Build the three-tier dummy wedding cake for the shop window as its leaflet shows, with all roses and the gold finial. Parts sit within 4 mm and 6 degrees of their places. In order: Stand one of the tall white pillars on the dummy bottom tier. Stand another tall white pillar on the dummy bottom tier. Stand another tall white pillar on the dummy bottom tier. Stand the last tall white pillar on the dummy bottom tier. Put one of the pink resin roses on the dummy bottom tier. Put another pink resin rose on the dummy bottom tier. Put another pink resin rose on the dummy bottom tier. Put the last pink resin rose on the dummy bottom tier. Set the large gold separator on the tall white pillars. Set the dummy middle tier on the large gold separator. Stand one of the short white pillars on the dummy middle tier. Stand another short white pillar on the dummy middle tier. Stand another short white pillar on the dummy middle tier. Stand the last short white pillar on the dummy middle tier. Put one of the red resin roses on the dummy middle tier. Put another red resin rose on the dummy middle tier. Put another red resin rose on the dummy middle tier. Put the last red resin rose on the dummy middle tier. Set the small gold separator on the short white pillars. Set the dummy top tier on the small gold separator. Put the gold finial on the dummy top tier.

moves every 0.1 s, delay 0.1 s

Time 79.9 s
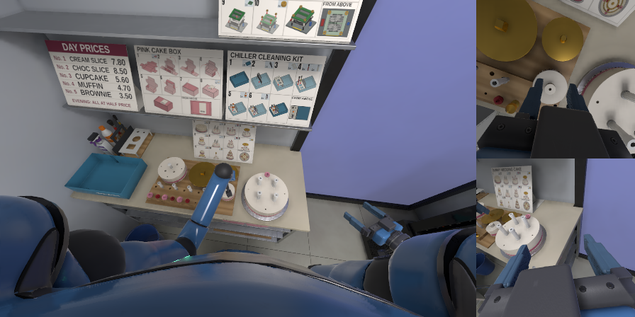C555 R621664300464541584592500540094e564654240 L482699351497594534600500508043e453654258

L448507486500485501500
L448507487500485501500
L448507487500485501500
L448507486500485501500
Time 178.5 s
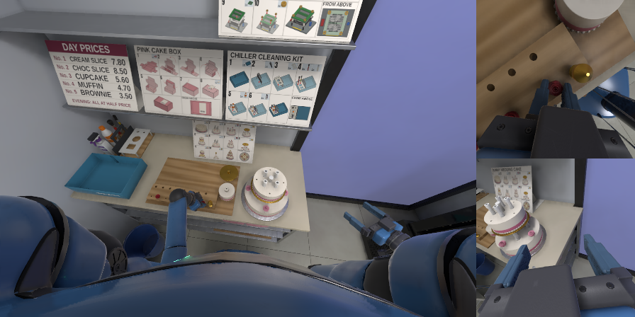C555 R621664300464541584592499540094e564654240 L450727328528594520559500420024e450654239

hold
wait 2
L500493501
L500485501
L501474500
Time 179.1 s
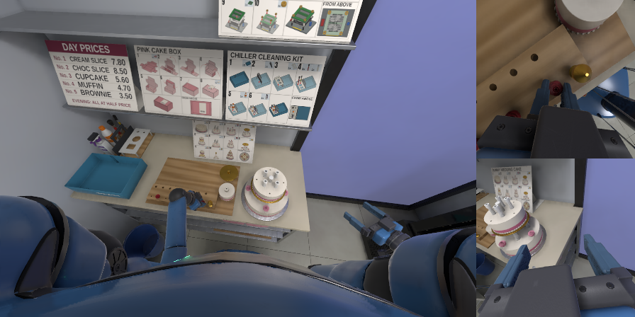C555 R621664300464541584592499540094e564654240 L450725328528594520560500420023e450654239

L504464500
L512458503500501500500
L522458507
L533463511500503500500
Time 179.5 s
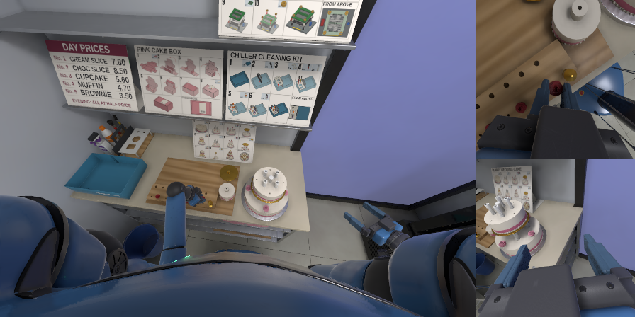C555 R621664300464540584592499540094e565654240 L454709329527594521559501419023e450654238

L541470513500505499500
L545474515499505499500
L545475515499504499500
L545475515500504499500
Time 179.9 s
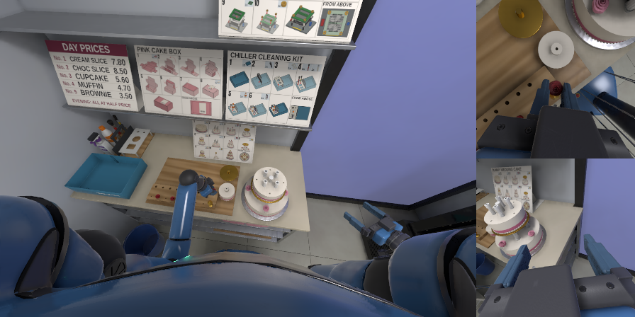C555 R621664300464541584592499540094e564654240 L471696335528594518554500416023e448654244

L545475514500505499500
L545475514500505499500
L545474514500504500500
L545474514500504500500
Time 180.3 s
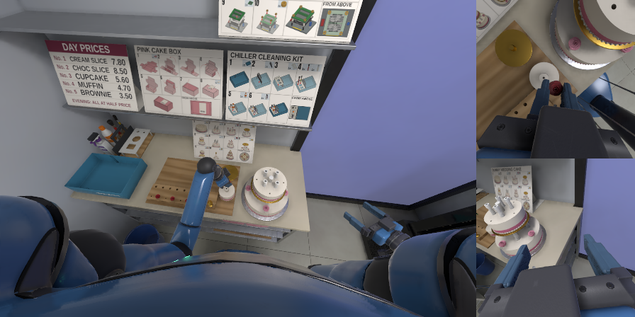C555 R621664300464541584592499540094e564654240 L491685341530594517549500413023e451654256

L545475515500504499500
L545475515500504499500
L544475514500504500500
L544475514500504500500
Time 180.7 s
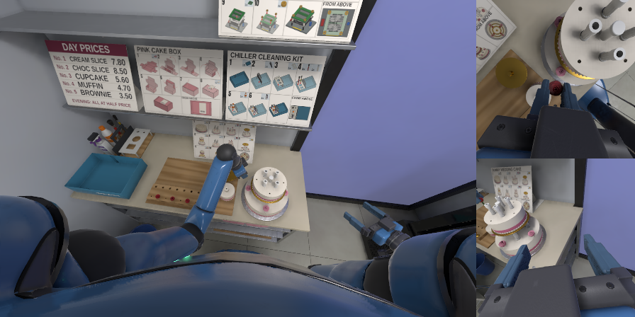C555 R621664300464541584592499540094e564654240 L511674348531594515543500410023e460650271

L544474514500504499500
L544474514500504499500
L544477514500504500500
L543487514500504500500
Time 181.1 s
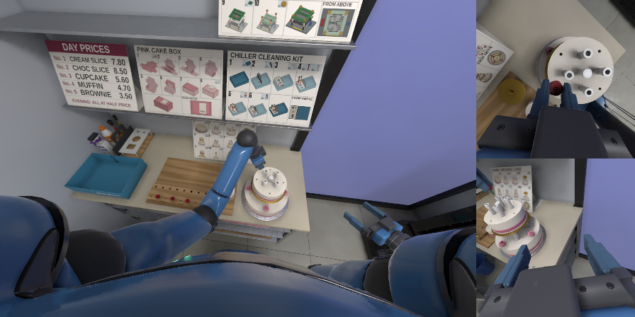C555 R621664300464541584592499540094e564654240 L530663354532594513538500407023e472643284

L539501512501504499500
L524520507501502499500
L508533503
L500530500
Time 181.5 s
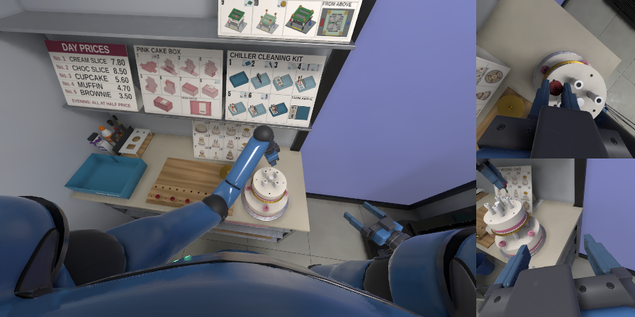C555 R621664300464541584592500540094e564654240 L544667358532594511534500406023e480636290

L498519499
L498509499
hold
hold
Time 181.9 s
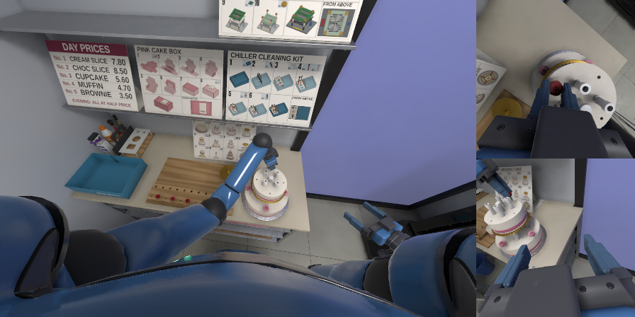C555 R621664300464541584592499540094e565654240 L544674358532594512534500406023e480638288

hold
L500503500
L500507500
L500511500
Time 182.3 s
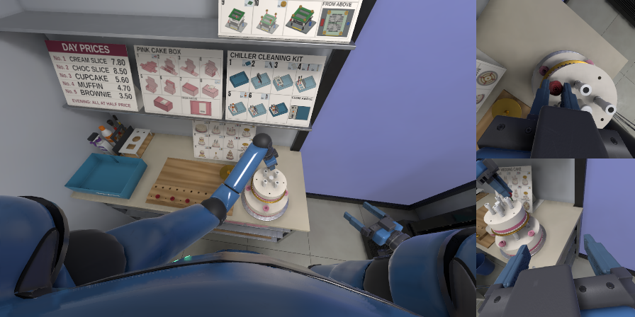C555 R621664300464541584592500540094e564654240 L544675358532594512534500406023e479638288

L500513500
L500512500
L500510500500500500512
L500506500
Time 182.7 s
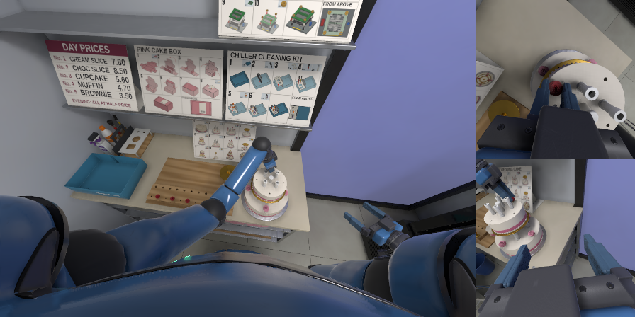C555 R621664300464541584592499540094e564654240 L544680358532594512534500406023e479638288

hold
hold
hold
hold
L500494500
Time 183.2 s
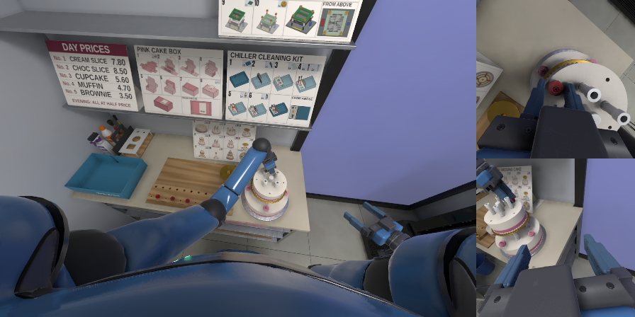C555 R621664300464541584592499540094e564654240 L544681358532594512534500406035e479639287

L499485500
L499472499
L496464499
L485469496500497500500
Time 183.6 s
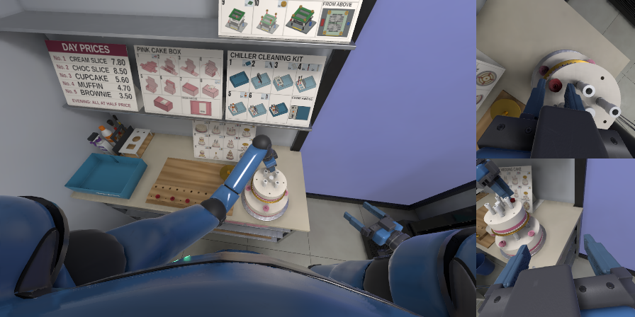C555 R621664300464541584592500540094e564654240 L544675358533594512534500406035e479638288

L472481494500493500500
L462499491499490500500
L455512490499487500500
L451519489500486500500
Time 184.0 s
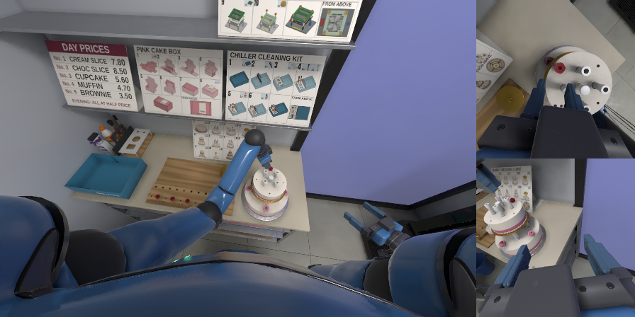C555 R621664300464540584592500540094e564654240 L533666356531594515542500409035e474641285

L451520489500487501500
L452520489500487501500
L452520489500487500500
L451521489500487500500
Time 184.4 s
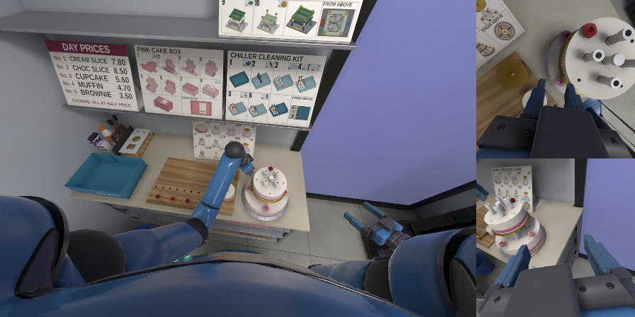C555 R621664300464541584592499540094e565654240 L512675351528594521560500420035e462649273

L451520489500487501500
L451520489500487501500
L451520489500487500500
L452520489500487500500
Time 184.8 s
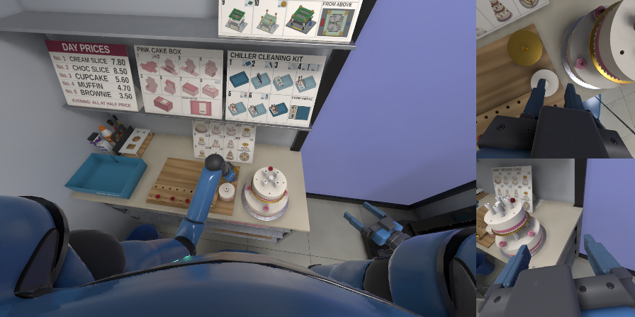C555 R621664300464541584592499540094e564654240 L490683346523594526575500434035e453653259

L452519489500488501500
L451519489500488501500
L451520489500487500500
L451520489500486500500
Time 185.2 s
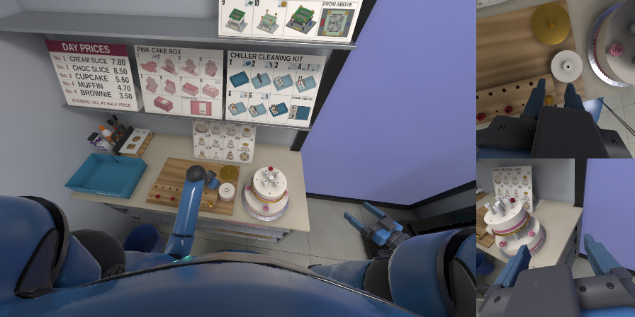C555 R621664300464540584592499540094e564654240 L469692341518594530586500449035e449655246

L451520489500487501500
L451520489500487501500
L452520489500487501500
L457519490500486501500
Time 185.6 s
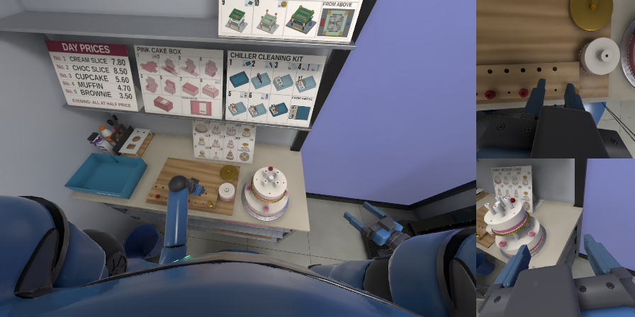C555 R621664300464541584592499540094e565654240 L447701336512594533595499467035e449654238

L463519491500486501500
L471525493500491501500
L478531495
L487527498
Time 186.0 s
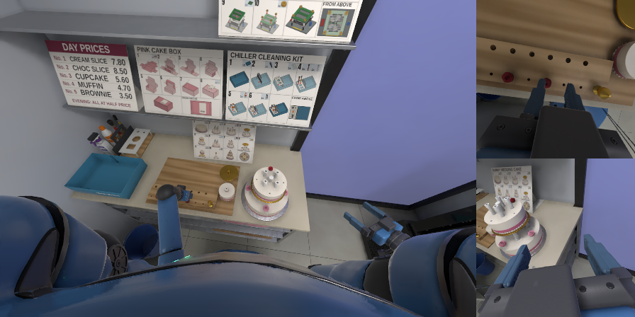C555 R621664300464541584592499540094e564654240 L431710332505594534599500485035e452654236

L495518500
L499508500
hold
L501500500500500500500
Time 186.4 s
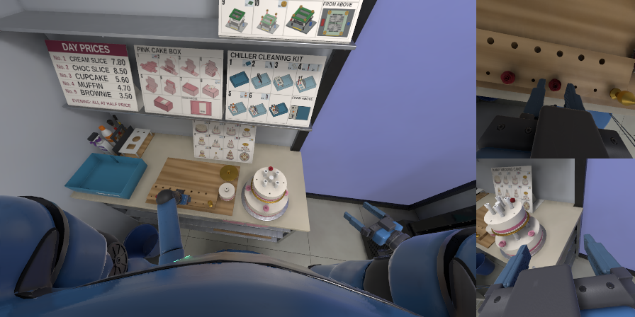C555 R621664300464541584592499540094e565654240 L427719331505594534599500485035e452654237

hold
L500501500
L500507500
L500514500
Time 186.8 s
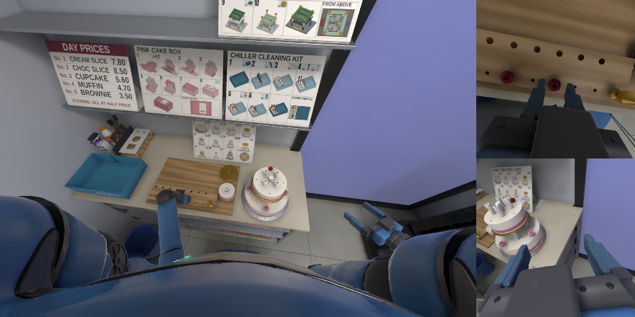C555 R621664300464541584592499540094e564654240 L427719331505594534599500485035e452654237

L500517500
L500515500
L500509500
hold
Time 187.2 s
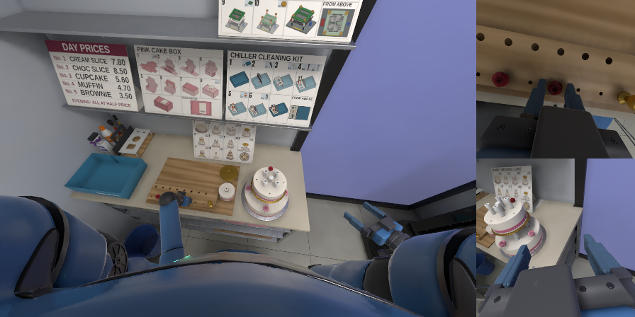C555 R621664300464541584592499540094e564654240 L427726331505594534599500485035e451654238

hold
L500500499500500500465
hold
hold
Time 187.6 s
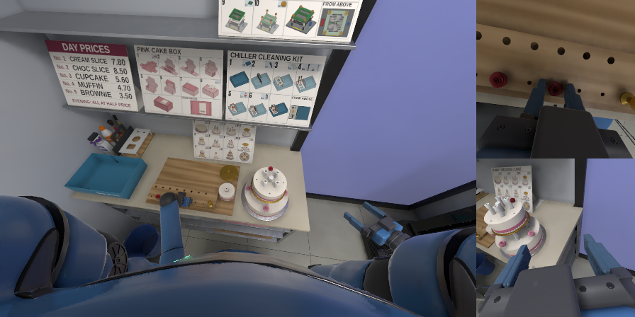C555 R621664300464541584592499540094e564654240 L427727331505594534599500485035e451654238

hold
hold
hold
hold
hold
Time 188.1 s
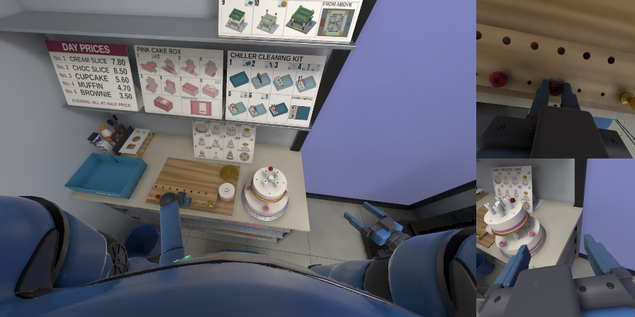C555 R621664300464541584592499540094e564654240 L427727331505594534599500485024e451654238

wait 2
L500494500
L500485500
L501472500
L504462500
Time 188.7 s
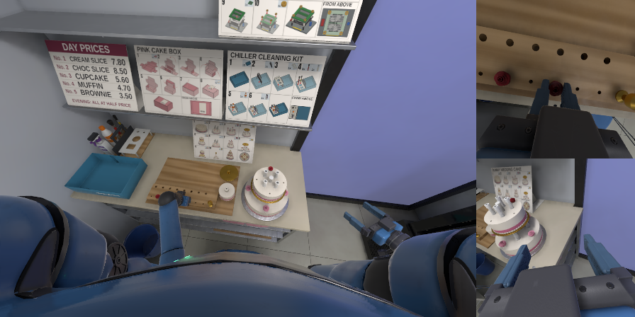C555 R621664300464541584592499540094e565654240 L428722331505594534599500485024e452654237

L514458501500501500500
L527459502500502500500
L539466502499504499500
L546473503499506499500
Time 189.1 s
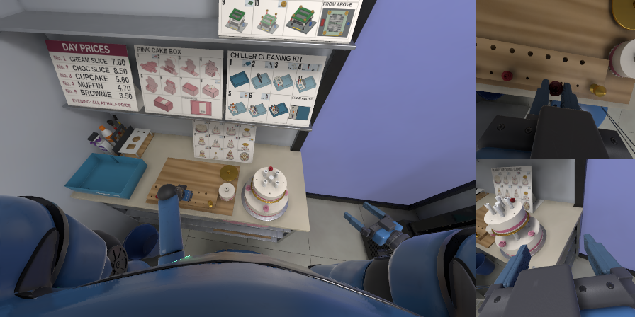C555 R621664300464541584592499540094e564654240 L436704332505594534599501483024e452654234

L550476504500506499500
L550477504500505499500
L550477503500505499500
L550477503500506499500
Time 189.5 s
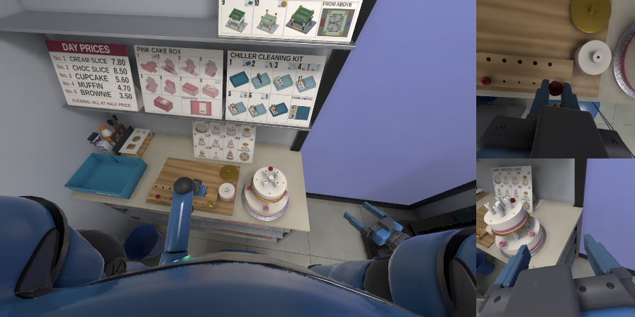C555 R621664300464541584592499540094e564654240 L457694333508594533597501476024e448654235

L551478503500506499500
L551478503500505499500
L551477503500505500500
L551477503500505500500
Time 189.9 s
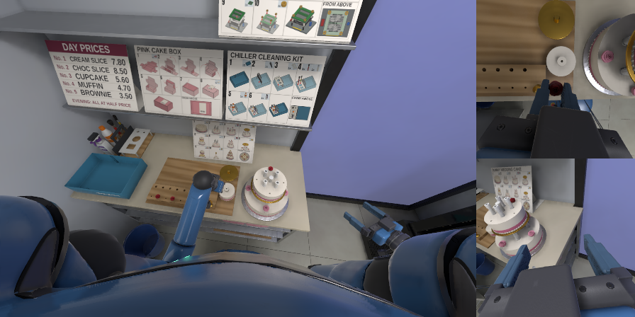C555 R621664300464541584592499540094e564654240 L479684334510594533595501468024e447654242

L550477503499505499500
L550477503499506499500
L550477503500506499500
L550477503500505500500
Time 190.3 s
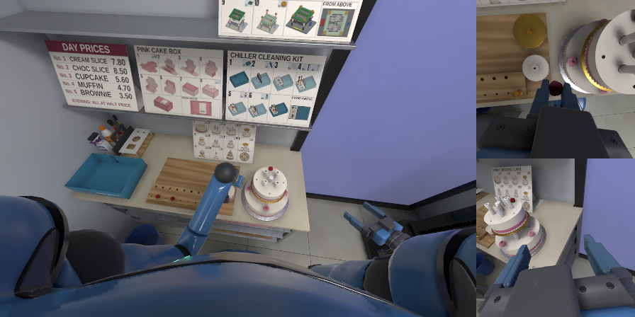C555 R621664300464541584592499540094e564654240 L501674336513594532592500460024e454654255

L550477503500505500500
L550477503500505499500
L550477503500505499500
L550477503500505500500
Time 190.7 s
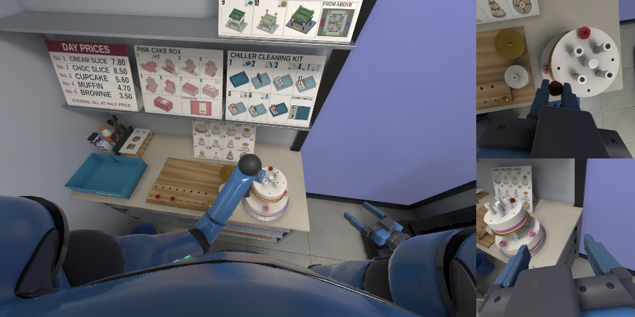C555 R621664300464541584592499540094e564654240 L523664337516594531589500454024e466650266

L549477503500505500500
L549477502500505499500
L550479502500506499500
L548486503500506500500
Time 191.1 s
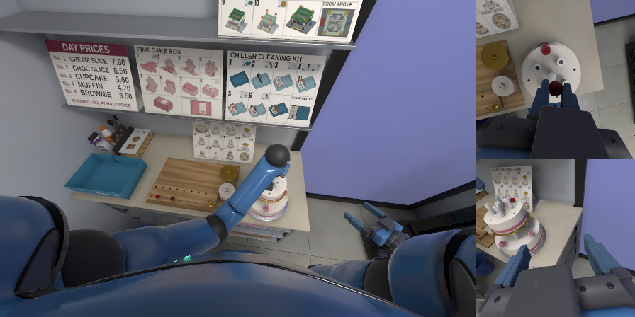C555 R621664300464541584592499540094e564654240 L545654338518594529585500447024e482643276

L536509502500504500500
L521534501
L508545500
L501543500
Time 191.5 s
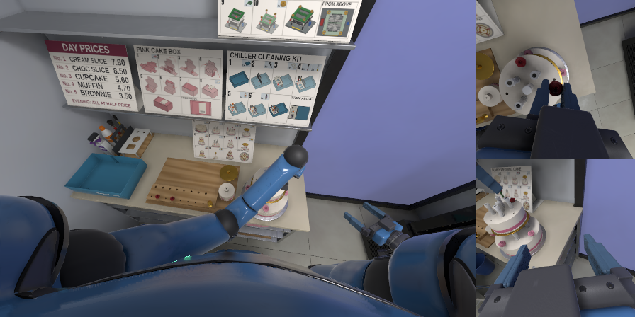C555 R621664300464541584592500540094e564654240 L558661339518594528582501443024e490638278

L498533500
L498521500
L499510500
hold
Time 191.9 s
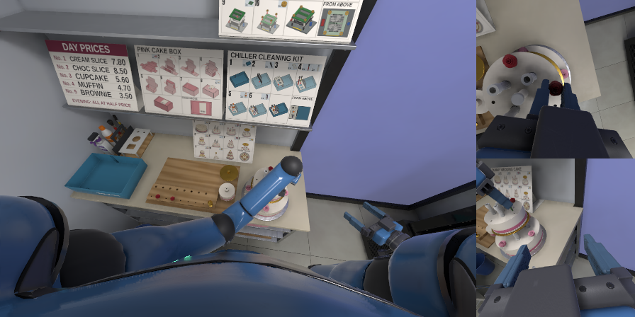C555 R621664300464541584592499540094e565654240 L559674339519594528582500443024e487640276

hold
hold
L499503500
L499507500
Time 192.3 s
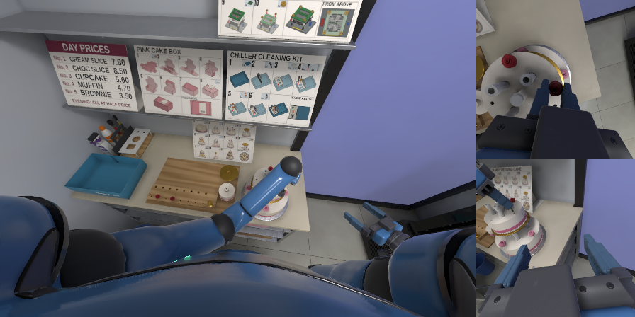C555 R621664300464541584592500540094e564654240 L559674339519594528582500443024e487641275

L500511499
L500512499
L500512500
L500510500500500500511
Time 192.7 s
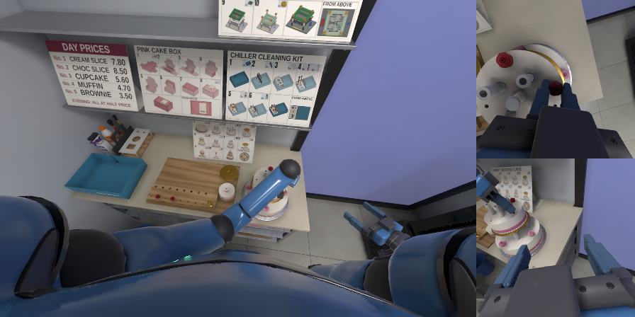C555 R621664300464541584592499540094e564654240 L559679339519594528582500443024e486641275

L500506500
hold
hold
hold
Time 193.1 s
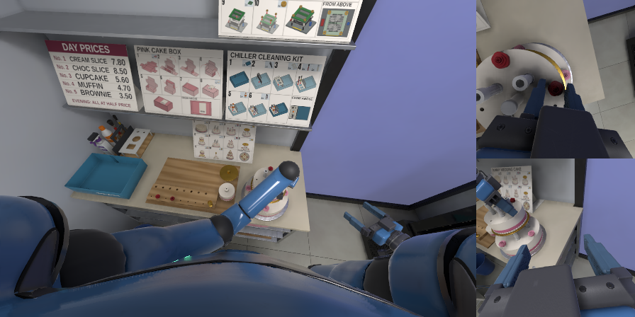C555 R621664300464541584592499540094e564654240 L559681339519594528582500443035e486641274

hold
L499493500
L499484500
L500469500
L498459499
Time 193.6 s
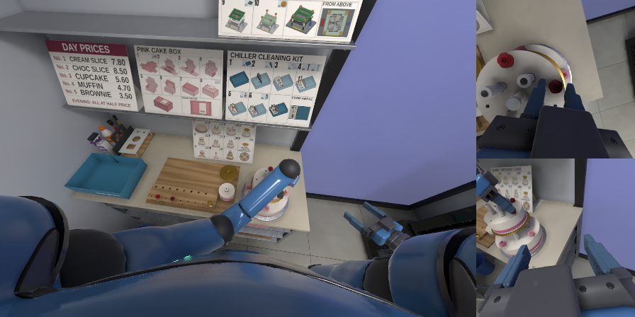C555 R621664300464541584592499540094e564654240 L558676339519594528582500443035e486641275

L488456499
L475463500500499500500
L460485499500496500500
L449506499500494500500
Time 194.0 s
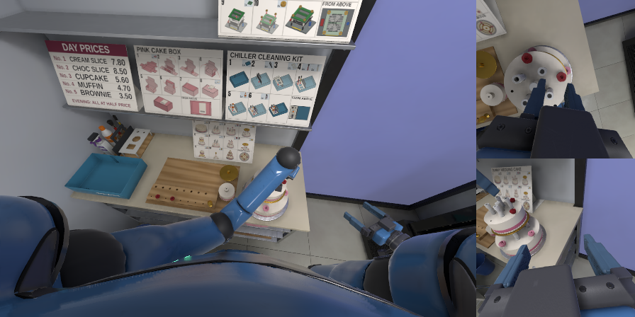C555 R621664300464540584592500540094e564654240 L551659339519594529583500444035e486640277

L445517499500493500500
L445519499499494500500
L446519498499495501500
L447519498500494501500
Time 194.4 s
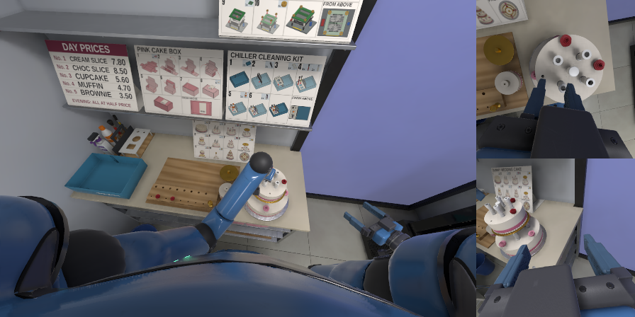C555 R621664300464541584592499540094e565654240 L528666338517594530588499452035e472648270

L447520499500494501500
L446519499500495500500
L446518498500495500500
L446519498500494501500
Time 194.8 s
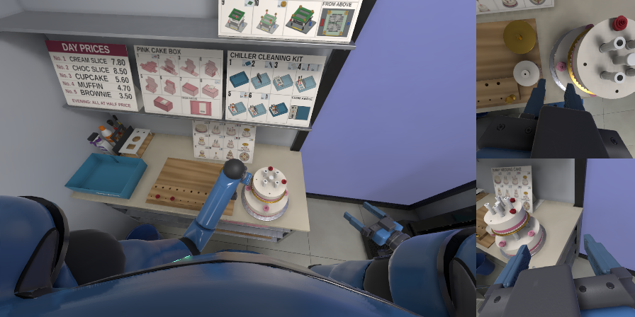C555 R621664300464540584592500540094e564654240 L504674338515594531591499459035e458653260

L446519499500494501500
L447518499500494500500
L447518498500494500500
L447519498501495501500
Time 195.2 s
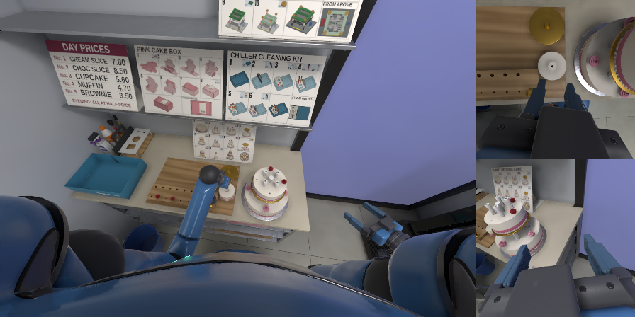C555 R621664300464541584592499540094e565654240 L480683337512594532595499468035e450654248

L447519499501495501500
L447519499500494501500
L446519499500494501500
L446518499500494501500
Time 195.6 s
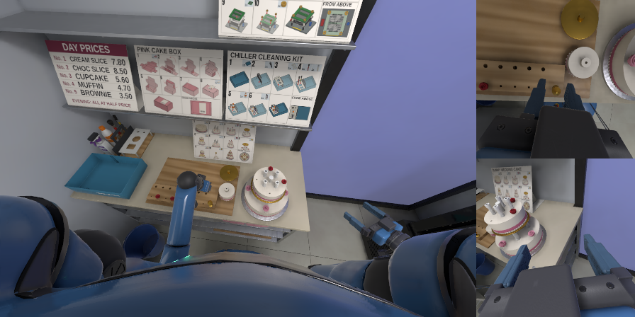C555 R621664300464540584592499540094e565654240 L457691336509594533597499475035e448654240

L446518499500494501500
L447519499500495501500
L446519499500495501500
L446518499500494501500
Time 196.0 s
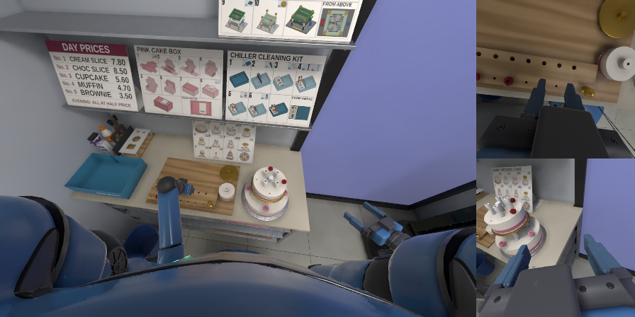C555 R621664300464541584592499540094e564654240 L433699335506594534599499483035e450654239

L446519499500493501500
L448521499500493501500
L458527499500495500500
L470532500
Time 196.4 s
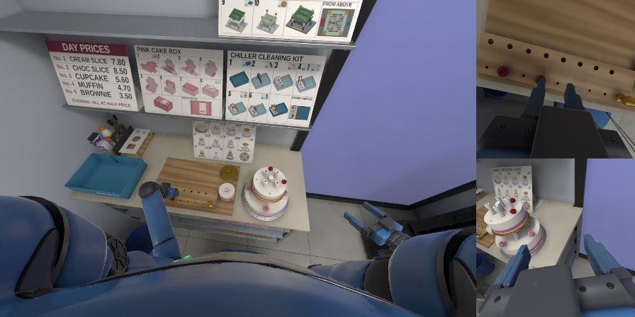C555 R621664300464541584592499540094e564654240 L413707335503594534600500492035e449655244

L483527501
L494519501
L499509500
hold
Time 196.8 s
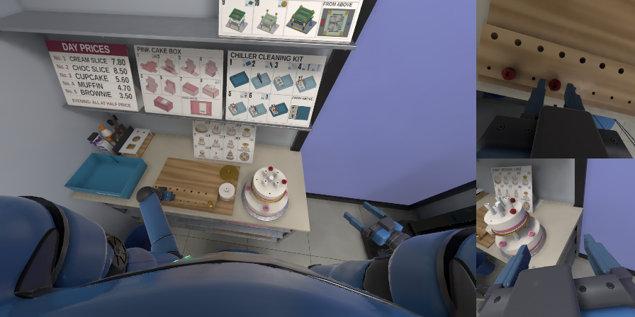C555 R621664300464541584592499540094e565654240 L405719335503594534600499493035e447654248

hold
L500500501
L500501501
L500507501
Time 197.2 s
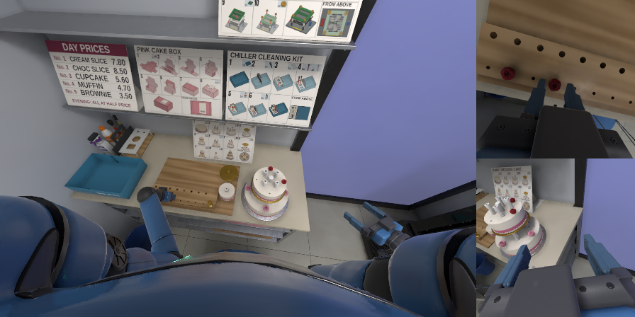C555 R621664300464541584592499540094e564654240 L404719335503594534600500493035e447654248

L500514500
L500518500
L500516500
L500509499
